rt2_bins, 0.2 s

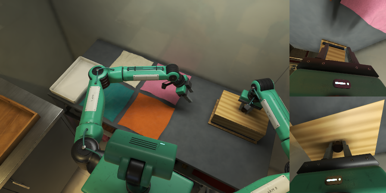R 688 -281 138, 1 0 -100, 4 100 1, 31. L 653 6 113, 15 -57 -81, 97 26 -1, 60. Base. Camera -57 -93 1132, 48 27 -84, 48 -88 -1

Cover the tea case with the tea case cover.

0 128 128 126 128 128 128 206 128 128 128 128 128 128 117 128 128 128
